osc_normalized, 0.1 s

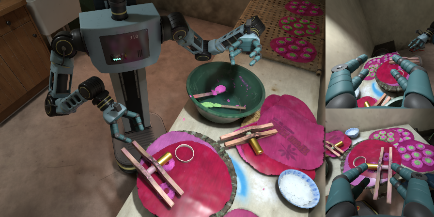R 458 -56 267, 65 47 -60, 55 -83 -5, 48, tips 19 -33 131, 19 31 131, -19 31 131, -19 -31 131. L 359 400 433, 74 -67 -7, -66 -69 -30, 52, tips 19 34 131, 19 -34 131, -19 -34 131, -19 34 131. Camera 879 -62 917, -60 18 -78, 28 96 -1

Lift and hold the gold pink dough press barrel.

[-0.021, 0.047, -0.115, -0.054, 0.034, -0.062, 0.04, 0.000, 0.000, 0.000, 0.000, 0.000, 0.000, 0.000, 0.000, 0.000, 0.000, 0.000, 0.000, 0.000, 0.000, 0.000, 0.000, 0.000, 0.000, 0.04, 0.000, 0.000, 0.000, 0.000, 0.000, 0.000, 0.000, 0.000, 0.000, 0.000, 0.000, 0.000]
